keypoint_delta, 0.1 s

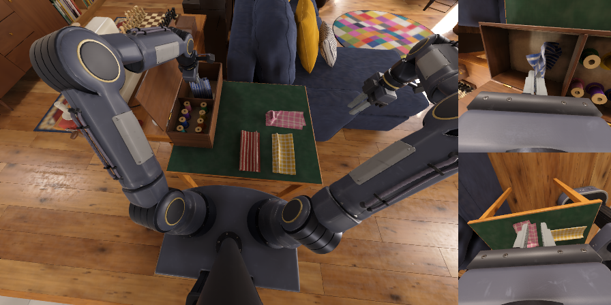R 492 472 422, -20 98 3, -17 0 -98, 26. L -148 487 605, 3 92 40, -8 40 -91, 2. Base. Head 6 64. Camera 655, 0 90 43, 100 0 0

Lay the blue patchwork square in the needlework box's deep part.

R500500500 L502523520500501498500497506 B500500500
